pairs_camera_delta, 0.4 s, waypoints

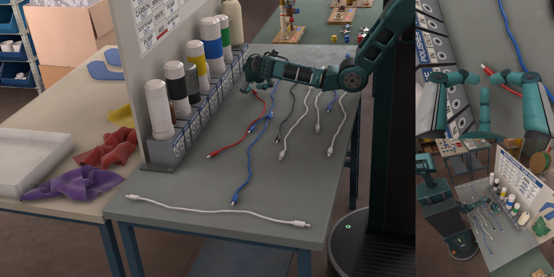R 165 -189 1913, -4 44 90, 26 87 -41, 21, tips 0 -19 137, 16 9 136, -16 9 136. Base. Camera 850, -12 -86 -50

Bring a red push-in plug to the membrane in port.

position x=+6 y=+18 z=+27 rotation rx=+0.2 ry=+1.3 rz=+0.7 grip=+1 thumb thumb_x=+0 thumb_y=+0 thumb_z=+0 index index_x=+0 index_y=+0 index_z=+0 middle middle_x=+0 middle_y=+0 middle_z=+0 | base forward=+0 left=+0 turn_left=+0.0
